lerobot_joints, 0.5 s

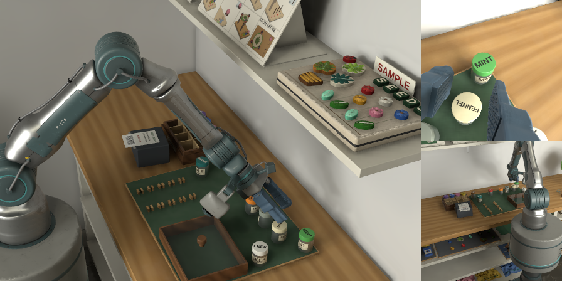R joints 51 39 105 -103 22 -52, 392 -593 116, 9 -70 -71, -99 -13 0, 45. Torso joints 180. Base. Camera -811 -1006 1201, 74 39 -56, 47 -88 1
{"j1.pos": 51.0, "j2.pos": 39.1, "j3.pos": 105.5, "j4.pos": -103.0, "j5.pos": 22.3, "j6.pos": -52.2, "grip.pos": 50, "t1.pos": 179.6, "forward.pos": 0.0, "left.pos": 0.0, "turn_left.pos": 0.0}

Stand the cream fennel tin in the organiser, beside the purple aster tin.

{"j1.pos": 50.8, "j2.pos": 44.4, "j3.pos": 104.6, "j4.pos": -112.7, "j5.pos": 23.8, "j6.pos": -41.5, "grip.pos": 50, "t1.pos": 179.6, "forward.pos": 0.2, "left.pos": 0.1, "turn_left.pos": 0.0}
